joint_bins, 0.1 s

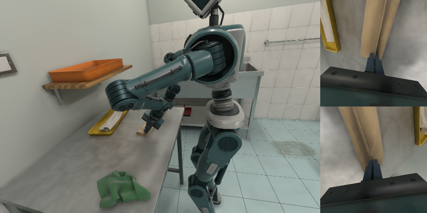R joints 75 32 -127 125 20 -81 35, 357 -139 848, 55 -8 -83, 83 -12 55, 3. L joints 77 31 -127 123 18 -71 21, 377 105 849, 55 -8 -83, -83 12 -55, 2. Torso joints 472. Base. Camera 66 767 1330, 28 -86 -42, -96 -26 -10

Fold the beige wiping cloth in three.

126 129 129 129 125 126 127 0 127 128 127 129 125 126 130 0 127 128 128 128
